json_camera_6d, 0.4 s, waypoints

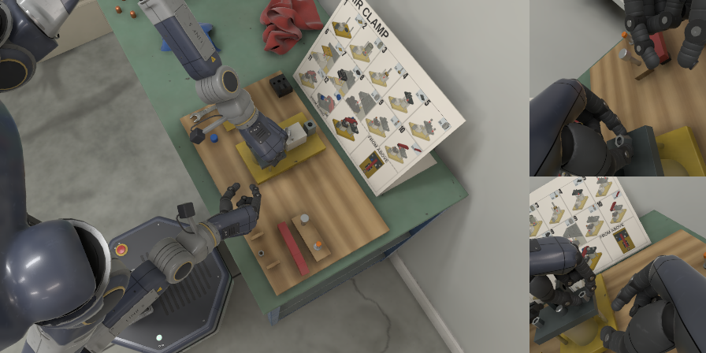R -45 26 970, 9 -64 76, 100 8 -5, 10, tips 15 29 124, 15 64 125, 6 43 74, -10 40 66, -21 39 59. L 11 -48 1021, 17 22 96, -68 -67 28, 0, tips 16 -36 123, 17 -59 125, 6 -44 66, -10 -41 58, -21 -40 53. Base. Camera 1049, -2 -37 -93
{"right": {"position": [-0.045, 0.026, 0.970], "rotation": [0.029, -0.764, -0.645, 0.995, 0.083, -0.054], "gripper": 0.010, "thumb": [0.015, 0.029, 0.124], "index": [0.015, 0.064, 0.125], "middle": [0.006, 0.043, 0.074], "ring": [-0.010, 0.040, 0.066], "little": [-0.021, 0.039, 0.059]}, "left": {"position": [0.011, -0.048, 1.021], "rotation": [-0.708, 0.706, -0.032, -0.685, -0.674, 0.276], "gripper": 0.000, "thumb": [0.016, -0.036, 0.123], "index": [0.017, -0.059, 0.125], "middle": [0.006, -0.044, 0.066], "ring": [-0.010, -0.041, 0.058], "little": [-0.021, -0.040, 0.053]}, "base": [0.000, 0.000, 0.000]}

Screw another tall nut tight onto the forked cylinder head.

{"right": {"position": [-0.045, 0.027, 0.970], "rotation": [0.030, -0.763, -0.646, 0.995, 0.084, -0.053], "gripper": 0.010, "thumb": [0.015, 0.030, 0.124], "index": [0.015, 0.064, 0.125], "middle": [0.006, 0.043, 0.074], "ring": [-0.010, 0.040, 0.065], "little": [-0.021, 0.039, 0.059]}, "left": {"position": [0.012, -0.049, 1.020], "rotation": [-0.933, 0.340, 0.116, -0.280, -0.891, 0.357], "gripper": 0.000, "thumb": [0.016, -0.048, 0.119], "index": [0.018, -0.046, 0.120], "middle": [0.006, -0.045, 0.063], "ring": [-0.011, -0.042, 0.056], "little": [-0.021, -0.042, 0.051]}, "base": [0.000, 0.000, 0.000]}
